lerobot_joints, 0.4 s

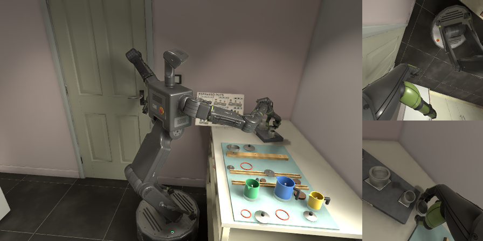R joints 71 42 -63 70 45 -73 50, 652 -350 122, -1 1 -100, 91 -41 -1, 35, tips 14 22 125, 24 72 126, 6 72 125, -10 40 64, -22 39 58. L joints 16 133 -61 138 116 -71 31, 26 380 161, -88 -37 -30, -21 -25 94, 96, tips 15 12 123, 21 -106 124, 4 -106 125, -13 -107 122, -28 -104 102. Torso joints 456. Base. Camera -652 -1072 785, 53 74 -42, 82 -57 2
{"right_j1.pos": 71.0, "right_j2.pos": 42.5, "right_j3.pos": -62.6, "right_j4.pos": 70.4, "right_j5.pos": 45.0, "right_j6.pos": -73.5, "right_j7.pos": 49.5, "right_grip.pos": 37, "right_thumb_x.pos": 14.2, "right_thumb_y.pos": 21.8, "right_thumb_z.pos": 124.6, "right_index_x.pos": 23.5, "right_index_y.pos": 72.3, "right_index_z.pos": 125.8, "right_middle_x.pos": 6.3, "right_middle_y.pos": 72.1, "right_middle_z.pos": 125.0, "right_ring_x.pos": -9.6, "right_ring_y.pos": 40.1, "right_ring_z.pos": 64.4, "right_little_x.pos": -21.5, "right_little_y.pos": 39.5, "right_little_z.pos": 58.1, "left_j1.pos": 16.4, "left_j2.pos": 133.5, "left_j3.pos": -60.5, "left_j4.pos": 138.3, "left_j5.pos": 115.8, "left_j6.pos": -70.5, "left_j7.pos": 31.2, "left_grip.pos": 100, "left_thumb_x.pos": 15.0, "left_thumb_y.pos": 12.0, "left_thumb_z.pos": 123.1, "left_index_x.pos": 21.1, "left_index_y.pos": -105.7, "left_index_z.pos": 124.2, "left_middle_x.pos": 4.0, "left_middle_y.pos": -106.2, "left_middle_z.pos": 125.3, "left_ring_x.pos": -12.5, "left_ring_y.pos": -106.9, "left_ring_z.pos": 121.5, "left_little_x.pos": -28.1, "left_little_y.pos": -104.4, "left_little_z.pos": 102.2, "t1.pos": 455.8, "forward.pos": 0.0, "left.pos": 0.0, "turn_left.pos": 0.0}

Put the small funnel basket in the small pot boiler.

{"right_j1.pos": 74.6, "right_j2.pos": 32.6, "right_j3.pos": -62.2, "right_j4.pos": 52.7, "right_j5.pos": 46.0, "right_j6.pos": -66.7, "right_j7.pos": 38.8, "right_grip.pos": 34, "right_thumb_x.pos": 15.1, "right_thumb_y.pos": 24.4, "right_thumb_z.pos": 124.2, "right_index_x.pos": 23.3, "right_index_y.pos": 71.1, "right_index_z.pos": 125.6, "right_middle_x.pos": 6.3, "right_middle_y.pos": 71.5, "right_middle_z.pos": 124.5, "right_ring_x.pos": -9.6, "right_ring_y.pos": 40.5, "right_ring_z.pos": 63.9, "right_little_x.pos": -21.4, "right_little_y.pos": 39.5, "right_little_z.pos": 58.2, "left_j1.pos": 16.5, "left_j2.pos": 133.6, "left_j3.pos": -60.8, "left_j4.pos": 138.4, "left_j5.pos": 115.7, "left_j6.pos": -70.4, "left_j7.pos": 31.1, "left_grip.pos": 100, "left_thumb_x.pos": 15.0, "left_thumb_y.pos": 12.0, "left_thumb_z.pos": 123.1, "left_index_x.pos": 21.1, "left_index_y.pos": -105.7, "left_index_z.pos": 124.2, "left_middle_x.pos": 4.0, "left_middle_y.pos": -106.2, "left_middle_z.pos": 125.3, "left_ring_x.pos": -12.5, "left_ring_y.pos": -106.9, "left_ring_z.pos": 121.5, "left_little_x.pos": -28.1, "left_little_y.pos": -104.4, "left_little_z.pos": 102.2, "t1.pos": 455.8, "forward.pos": 0.0, "left.pos": 0.0, "turn_left.pos": 0.0}
